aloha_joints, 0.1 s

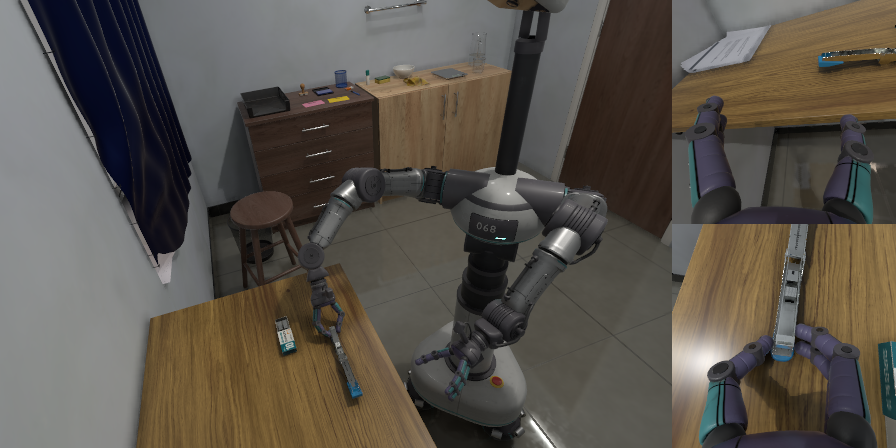R joints 122 30 4 62 33 -46 -17, 490 -271 864, 50 50 -71, 80 -57 16, 15, tips 0 -14 96, 8 13 97, -8 13 96. L joints 118 -7 21 73 -30 27 77, 536 -31 903, 79 -55 -27, -61 -72 -33, 83, tips 0 50 96, 8 -49 97, -8 -49 97. Torso joints 210. Camera 944 37 1541, -70 -41 -58, -45 89 -9
[2.057, -0.119, 0.368, 1.275, -0.528, 0.467, 1.347, 1.00, 0.000, 0.050, 0.096, 0.008, -0.049, 0.097, -0.008, -0.049, 0.097, 2.126, 0.531, 0.071, 1.082, 0.581, -0.808, -0.292, 0.18, 0.000, -0.014, 0.096, 0.008, 0.013, 0.097, -0.008, 0.013, 0.096, 0.210]

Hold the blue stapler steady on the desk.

[2.017, -0.130, 0.372, 1.218, -0.538, 0.450, 1.351, 1.00, 0.000, 0.050, 0.096, 0.008, -0.049, 0.097, -0.008, -0.049, 0.097, 2.117, 0.540, 0.080, 1.065, 0.562, -0.855, -0.320, 0.00, 0.000, -0.005, 0.093, 0.008, 0.006, 0.095, -0.008, 0.005, 0.095, 0.210]
